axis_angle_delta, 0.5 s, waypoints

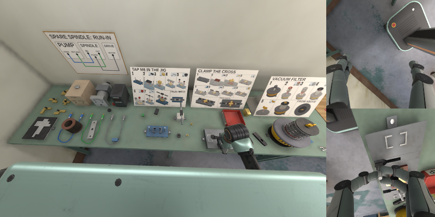R 305 -353 927, 4 -20 -98, 98 -16 7, 0, tips 0 -11 130, 12 7 131, -12 5 130. L 108 330 832, 0 0 -100, -64 -77 0, 126, tips 0 75 145, 12 -74 147, -12 -74 147. Base. Camera 120 2 1609, 54 2 -84, 3 -100 0

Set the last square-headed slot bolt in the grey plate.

right position: 0.0 -0.1 -0.3; rotation: -0.84 -0.54 0.01 1.0; thumb: 0.0 0.2 0.0; index: 0.0 -0.3 -0.2; middle: 0.0 0.0 0.0
left position: 0.0 0.0 0.0
base: 0.0 0.0 0.0
